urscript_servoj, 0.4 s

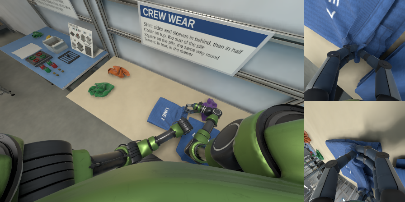R joints 48 1 81 78 -93 88, 461 -354 859, 38 51 -77, -59 -51 -62, 0, tips 0 -2 144, 12 11 145, -12 10 146. L joints -69 14 82 3 -75 144, 287 -217 858, 23 31 -92, -16 -92 -35, 0, tips 0 16 144, 12 -1 146, -12 -2 146. Torso joints 705. Base. Head -6 60. Camera 98 -9 1693, 49 -5 -87, -10 -100 0
servoj([0.8380, 0.0176, 1.4172, 1.3688, -1.6281, 1.5338]) # right
rq_move(255) # right
set_thumb([0.000, -0.002, 0.144]) # right
set_index([0.012, 0.011, 0.145]) # right
set_middle([-0.012, 0.010, 0.146]) # right
servoj([-1.2107, 0.2422, 1.4319, 0.0577, -1.3089, 2.5215]) # left
rq_move(254) # left
set_thumb([0.000, 0.016, 0.144]) # left
set_index([0.012, -0.001, 0.146]) # left
set_middle([-0.012, -0.002, 0.146]) # left
set_torso([0.705])
set_base([0.000, 0.000, 0.0000])
set_head([-0.0998, 1.0521])

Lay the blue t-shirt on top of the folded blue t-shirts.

servoj([0.8518, 0.0241, 1.3955, 1.3732, -1.6397, 1.5172]) # right
set_thumb([0.000, 0.028, 0.121]) # right
set_index([0.012, -0.012, 0.133]) # right
set_middle([-0.012, -0.016, 0.132]) # right
servoj([-1.2183, 0.2480, 1.4126, 0.0549, -1.2962, 2.5254]) # left
rq_move(255) # left
set_thumb([0.000, -0.015, 0.126]) # left
set_index([0.012, 0.026, 0.129]) # left
set_middle([-0.012, 0.022, 0.131]) # left
set_base([0.000, 0.000, -0.0003])
set_head([-0.1017, 1.0520])
